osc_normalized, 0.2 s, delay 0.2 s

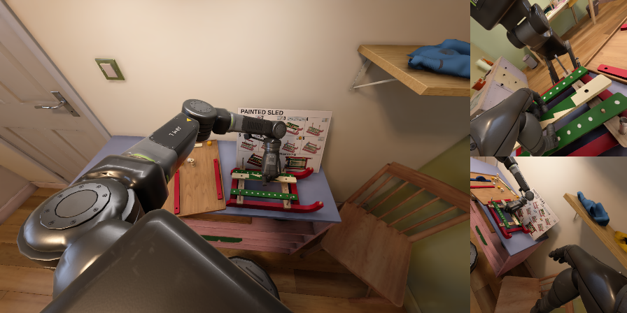R 472 -400 409, 0 0 -100, 57 82 0, 96, tips 15 -12 123, 21 106 124, 4 106 125, -13 107 122, -28 104 102. L 440 154 74, 0 0 -100, 88 47 0, 11, tips 17 -28 107, 18 -64 108, 7 -45 63, -10 -42 56, -22 -41 51. Base. Head 34 49. Camera 59 43 659, 54 37 -75, 57 -82 0

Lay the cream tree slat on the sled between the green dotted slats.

[0.000, 0.000, 0.000, 0.000, 0.000, 0.000, -1.00, 0.000, 0.000, 0.000, 0.000, 0.000, 0.000, 0.000, 0.000, 0.000, 0.000, 0.000, 0.000, 0.000, 0.000, 0.000, -0.002, 0.001, -0.003, 0.000, 0.000, 0.000, 1.00, 0.000, 0.000, 0.000, 0.000, 0.000, 0.000, 0.000, 0.000, 0.000, 0.000, 0.000, 0.000, 0.000, 0.000, 0.000, 0.000, 0.000, 0.000, 0.000, 0.000]
